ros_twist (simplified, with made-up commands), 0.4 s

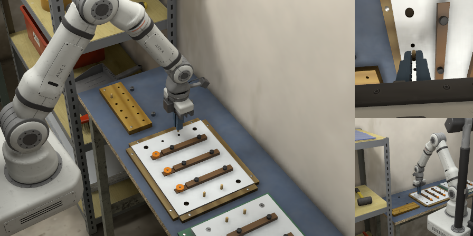R 524 -55 65, 0 0 -100, -8 -100 0, 6. Base. Camera -238 -1203 1344, 41 62 -67, 84 -55 0

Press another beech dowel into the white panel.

twist: {linear: {x: 0.014, y: 0.004, z: -0.038}, angular: {x: 0.00, y: 0.00, z: 0.00}}
gripper: {position: 0.000}
cmd_vel: {linear: {x: 0.000, y: 0.000}, angular: {z: 0.000}}
